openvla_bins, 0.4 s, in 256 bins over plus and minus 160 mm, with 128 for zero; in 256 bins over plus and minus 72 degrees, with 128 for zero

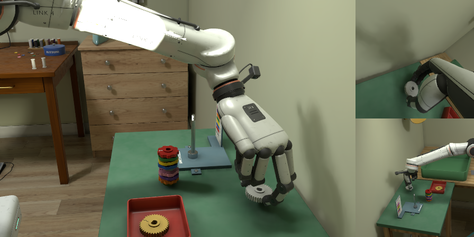R 168 141 721, 1 92 39, 58 31 -75, 49, tips 21 32 176, 34 102 178, 9 102 177, -14 57 85, -30 57 77. Base. Camera 454, -1 -92 -39

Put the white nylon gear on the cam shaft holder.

124 73 111 128 120 125 64 128 129 128 128 128 128 128 129 128 128 128 125 128 129 126 128 128 128
